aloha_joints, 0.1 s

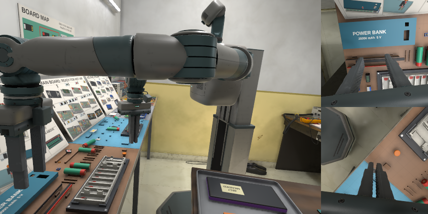R joints 88 -8 -100 91 -92 80 -10, 475 186 47, 0 0 -100, 94 34 0, 7. L joints 89 47 -93 61 -89 86 4, 727 483 96, 0 0 -100, -17 -99 0, 50. Torso joints 722. Base. Camera 533 894 352, -22 -95 -21, -97 21 7
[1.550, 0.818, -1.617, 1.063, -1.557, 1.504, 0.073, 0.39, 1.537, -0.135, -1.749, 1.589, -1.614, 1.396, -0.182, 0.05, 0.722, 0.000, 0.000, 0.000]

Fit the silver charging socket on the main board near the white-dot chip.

[1.551, 0.818, -1.618, 1.064, -1.557, 1.504, 0.074, 0.39, 1.583, -0.010, -1.731, 1.773, -1.596, 1.409, -0.377, 0.00, 0.722, 0.000, 0.000, 0.000]
